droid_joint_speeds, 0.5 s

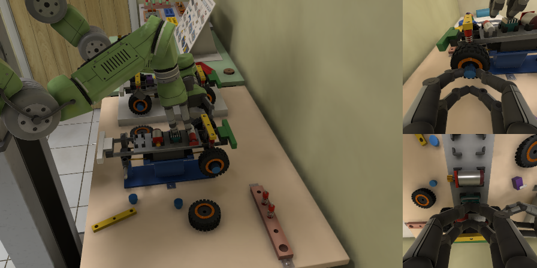R joints -29 -48 66 92 40 -127 -17, 351 -68 164, 17 0 -99, 0 100 0, 0, tips 19 -4 144, 18 5 144, -18 5 146, -18 -4 146. L joints 14 -18 42 51 99 -110 9, 427 51 78, 9 -90 -43, -99 -3 -15, 16, tips 18 16 147, 18 -17 146, -18 -6 144, -18 5 144. Torso joints 815. Base. Camera 281 -809 670, 14 80 -58, 99 -17 0

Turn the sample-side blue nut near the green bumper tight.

[0.00, 0.00, 0.00, 0.00, 0.00, 0.00, 0.00, 1.00, 0.000, 0.000, 0.000, 0.000, 0.000, 0.000, 0.000, 0.000, 0.000, 0.000, 0.000, 0.000, 0.02, -0.11, -0.23, 0.42, -0.03, 0.34, -1.62, 0.99, 0.000, 0.012, 0.006, 0.000, -0.018, 0.009, 0.000, -0.011, 0.004, 0.000, 0.011, 0.004, 0.000, 0.000, 0.000, 0.000]
